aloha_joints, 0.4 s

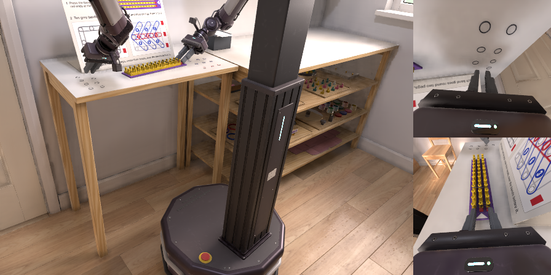R joints 27 14 -1 19 -77 -19 132, 430 -120 820, 0 82 -58, 100 0 1, 27. L joints 9 45 -64 86 22 -41 49, 472 274 836, 67 17 -73, 1 97 24, 13. Torso joints 922. Base. Camera -565 760 1216, 58 -63 -51, -71 -70 7
[0.164, 0.779, -1.120, 1.502, 0.391, -0.719, 0.854, 0.12, 0.480, 0.238, -0.025, 0.324, -1.342, -0.330, 2.300, 0.25, 0.922, 0.000, 0.000, 0.000]

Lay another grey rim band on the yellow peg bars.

[0.166, 0.759, -1.123, 1.467, 0.393, -0.702, 0.853, 0.12, 0.475, 0.233, -0.035, 0.316, -1.310, -0.338, 2.290, 0.25, 0.921, 0.000, 0.000, 0.000]
